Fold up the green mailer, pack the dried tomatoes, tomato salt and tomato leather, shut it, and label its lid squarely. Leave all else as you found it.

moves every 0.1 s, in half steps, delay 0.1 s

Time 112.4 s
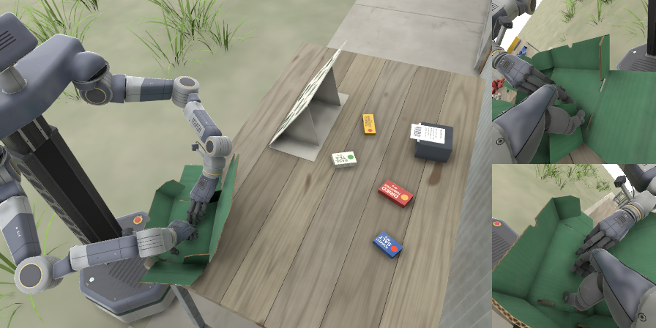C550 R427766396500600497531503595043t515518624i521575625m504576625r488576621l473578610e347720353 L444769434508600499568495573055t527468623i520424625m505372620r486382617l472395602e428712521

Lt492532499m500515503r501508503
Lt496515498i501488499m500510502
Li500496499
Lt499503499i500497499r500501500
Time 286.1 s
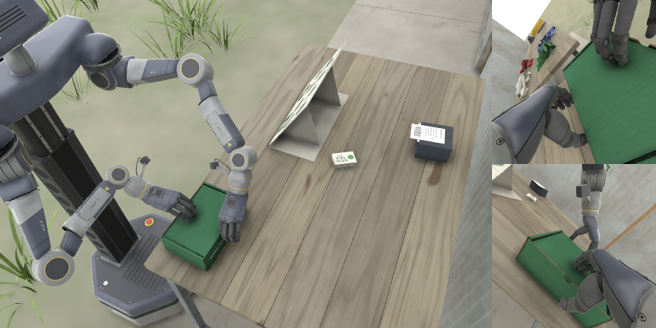C550 R428755419532595492591467476068t515506624i521587625m504590625r487588622l472590609e352725360 L471757405511599494550500587067t515494625i521412625m504413625r487412621l473410609e450667487

Le502538519
Le504544522
Rm501491501 L500500500500500500500e500544520
R498508501t500503501m501493501r500499500l500499500 L498498501i500502500m500502500r500502500l500502500e500538513
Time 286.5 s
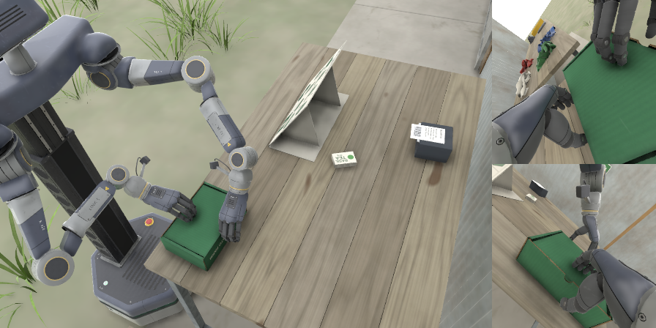C550 R428755419532594491591467476068t515506624i521588626m504590625r487588622l472590609e352725360 L471758405511599494550500587067t515494625i521412625m504413625r487412621l473410609e451675491

R498488501t500511500i500491500m500488500r500490500l500491500 L504476498t500491500i500511500m500510500r500511500l500511500e499520512
R498460501t500511500i500489500m500488500r500489500l500489500 L511444495t500489500i500512500m500512500r500512500l500511500e502492504
R500428496501502502500t500504500i500490500m500494500r500495500l500496500 L509420500t500490500i501505500m500505500r500505500l500505500
R499410489500502500500t500503500m500497500r500497500l500498500e530486503 L502406510500498500500t500497500i501503500m500504500r500503500l500502500
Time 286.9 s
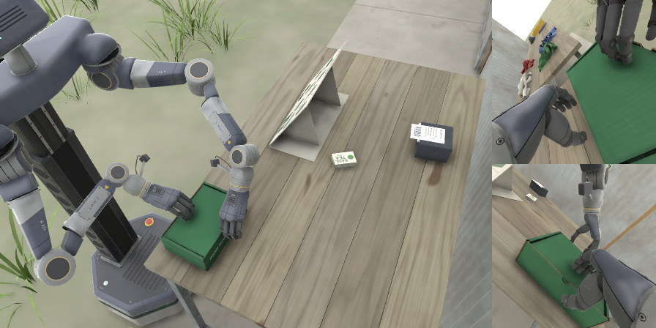C550 R428749419530595492592469475049t515515624i521579626m504578626r487579622l473580609e355725361 L473750404511599494550500587048t515486625i521423625m504422625r487422621l473421609e451674494

R503424463496508497500t500503499i500498499m500498499e516480488 L501414535501496502500t500497500
R507454430495516494500t500499500i500499500l500501500e487482473 L506432564503494505500t501497499i500503500m500502500
R512474408494520492500t500503500i500498500m500498500l500499500e464484466 L510446582503490505500t500499500i500501500
R513480401493520490500t500500501i500501500m500500501e457484465 L511452588503490505500
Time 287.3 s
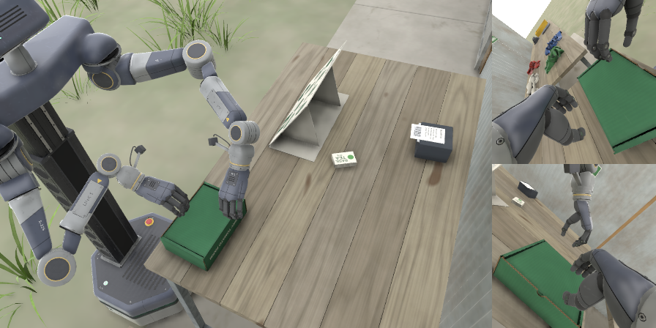C550 R430735407532594487588466468045t515516624i521576625m504576625r487577622l472581609e353721356 L474733414509600495546500589042t515482624i521425625m504424625r487424621l473422609e451663507

R511484402491522491500t500501500i500501500e459484469 L509456589503490507500
R510484404491522491500i500501500e464484475 L511456588503490507500
R512482404493522490500e465484477 L511456588503490505500t500499500
R513484401493522490500m500500499 L510458591503490505500
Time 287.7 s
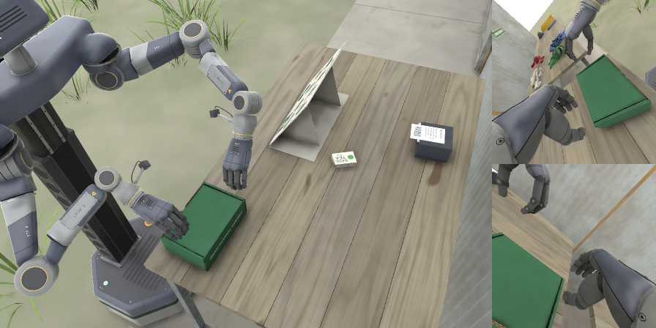C550 R434731382536590475578457455044t515517624i521576625m504576626r487577622l472579609e344717350 L477722436504600498538500592043t515482625i521425625m504424625r487424621l473422609e447656523

R513484401491520491500 L511456588503490507500
R512484404492520493500 L510456586503490507500e475504558
R512482404494522492500 L507470561502492504500e485520543
R512482404493522490500 L503490525
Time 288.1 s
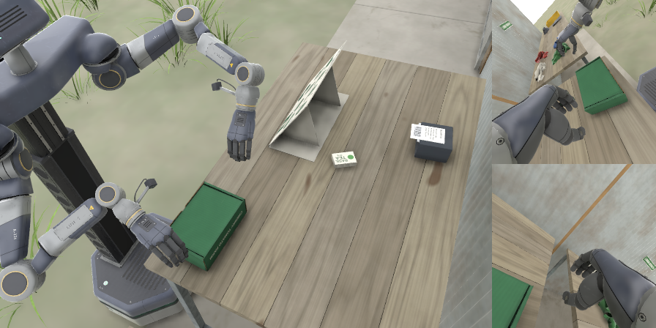C550 R436728363536587466569450447044t515517624i521576625m504576625r487577622l472579609e338715347 L479714453501600499532500595042t515482625i521425625m504424625r487424621l473422609e441655536

R511484402491522491500e492486488 L499498503
R513484401491522491500e498484486
R514482403493520490500e500488491
R512482404493520490500e504490494
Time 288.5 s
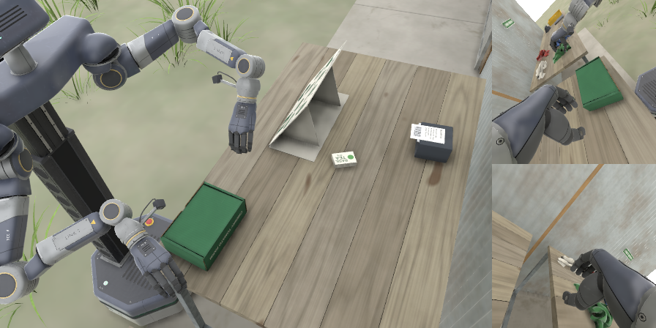C550 R440724340535582455556443440044t515517624i521576625m504576625r487577622l472579609e337712344 L480713454500600500531500595042t515482625i521425625m504424625r487424621l473422609e441655536

R510482404491522491500e510488493
R513484405491522491500e516486492
R514484403493520490500e521486492
R513482405493520490500e523486493
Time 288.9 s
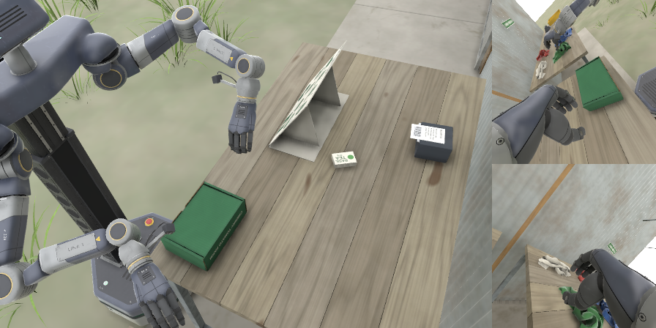C550 R443720318533577445542436435044t515517624i521576625m504576625r487577622l472579609e339709343 L480713454500600500531500595042t515482625i521425625m504424625r487424621l473422609e441655536

R507488435495514494500
R501494475
hold
hold
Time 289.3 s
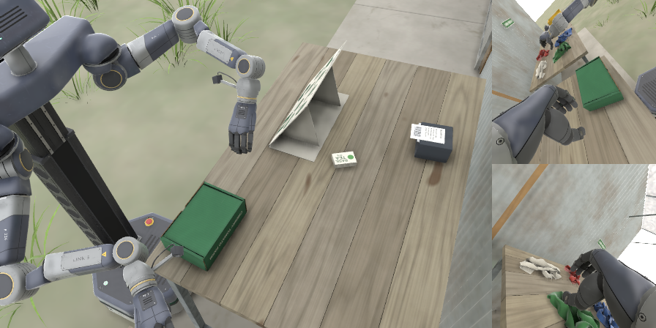C550 R445719306531574441534433434044t515517624i521576625m504576625r487577622l472579609e341708342 L480713454500600500531500595042t515482625i521425625m504424625r487424621l473422609e441655536

hold
hold
hold
Le504524500
Le507542501
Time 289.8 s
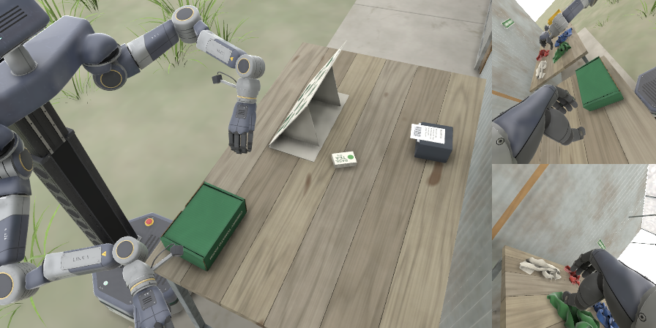C550 R444719307531574441534433434044t515517624i521576625m504576625r487577622l472579609e341708342 L480713454500600500531500595042t515482625i521425625m504424625r487424621l473422609e441657536

Le508544498
Le505532497
hold
hold
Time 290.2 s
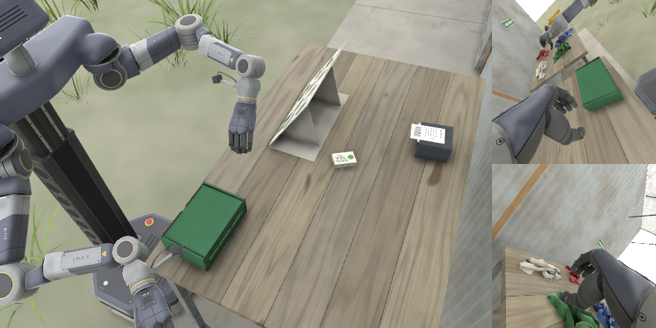C550 R445718307531574440534433434044t515517624i521576625m504576625r487577622l472579609e341708342 L480713454500600500531500595042t515482625i521425625m504424625r487424621l473422609e442664537

hold
B502501504
B509506514
B518512528
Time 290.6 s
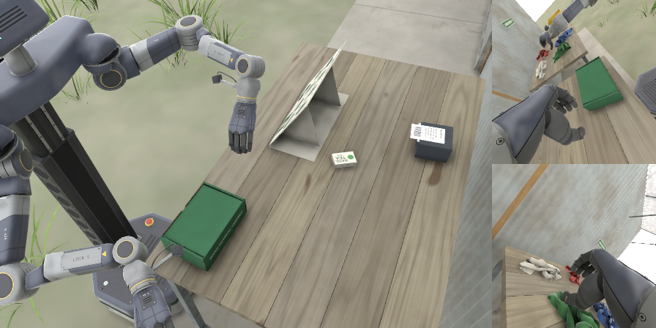C550 R448718308532574441535433434044t515517624i521576625m504576625r487577622l472579609e345708343 L480713456501600500529500596042t515482625i521425625m504424625r487424621l473422609e442664539

B527518543
B534524555
B539528563
B542530568
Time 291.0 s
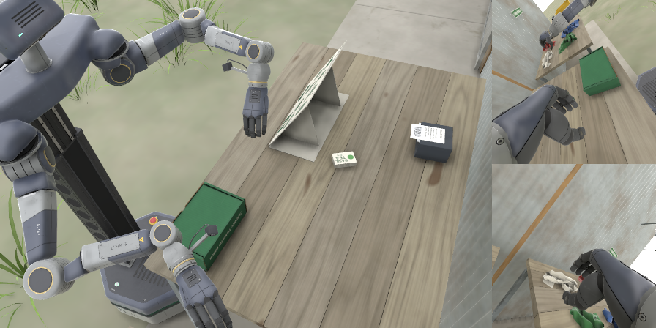C550 R483719328539574446544433440044t515517624i521576625m504576625r487577622l472579609e382708349 L495713478500600500516500599042t515482625i521425625m504424625r487424621l473422609e446664558

B543531570
L492496502500500500500 B541530568
B537527562
B532523554
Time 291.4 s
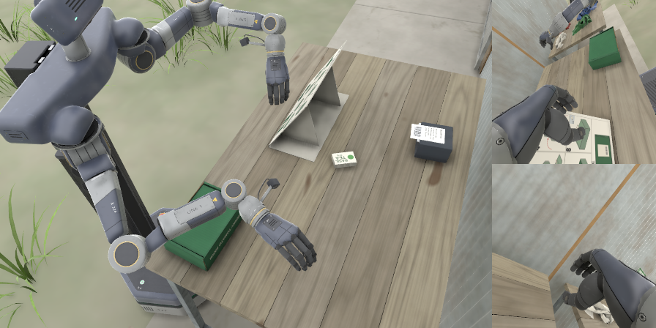C550 R530719367550574455555433450044t515517624i521576625m504576625r487577622l472579609e425708366 L511713517500600500495500600042t515482625i521425625m504424625r487424621l473422609e445664584

B526518542
B518512529
B509505514
B505501507
